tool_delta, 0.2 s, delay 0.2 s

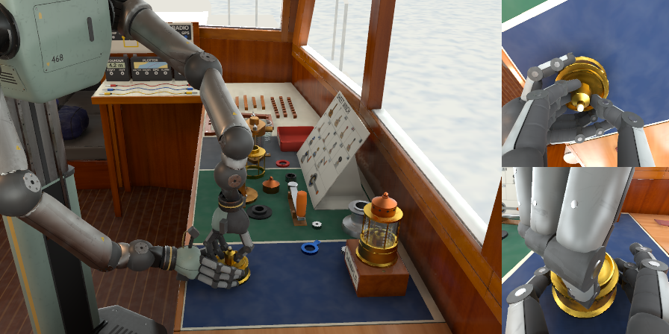R -48 777 989, 95 26 19, 22 -9 -97, 86, tips 0 -54 146, 23 74 147, 0 50 147, -23 50 146. L -45 747 983, 0 100 -1, 93 -1 -37, 24, tips 0 14 142, 23 -16 146, 0 -27 146, -23 -37 147. Base. Camera 810, 0 45 89, 100 0 0

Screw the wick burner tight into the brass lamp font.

R498504498502500499486t500521499i500499500m500490500r500482499 L509493503502502606485t500478489i500513495m500516496r500517496 B500500500
